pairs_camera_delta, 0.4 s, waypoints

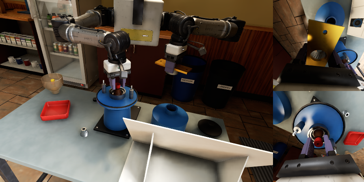R -80 -29 657, -6 84 54, -87 22 -43, 32. L 161 -105 693, -6 84 54, -61 40 -69, 58. Camera 552, 6 -84 -54

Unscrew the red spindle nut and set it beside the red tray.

R: position x=+0 y=+0 z=-1 rotation rx=-2.9 ry=+37.5 rz=+24.2 | L: position x=+0 y=-1 z=-1 rotation rx=-0.1 ry=+0.0 rz=+0.0 grip=-11
